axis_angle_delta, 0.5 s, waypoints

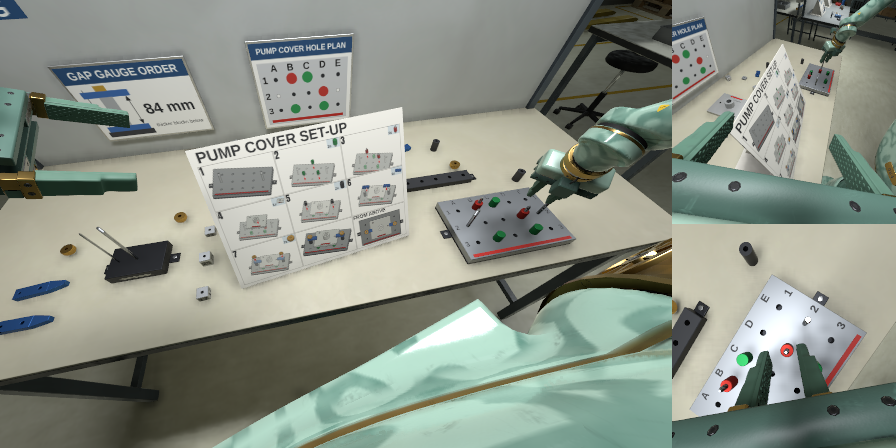R 277 -640 959, 19 -29 -94, -86 -51 -1, 29. L 469 89 1199, 5 -90 -44, -100 -1 -9, 110. Base. Camera 123 -32 1391, 53 -26 -80, -44 -90 0

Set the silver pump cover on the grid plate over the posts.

right position: 0.0 0.0 0.5; rotation: 0.95 0.11 0.30 0.2
left position: 0.0 0.0 0.0
base: 0.0 -0.2 0.3
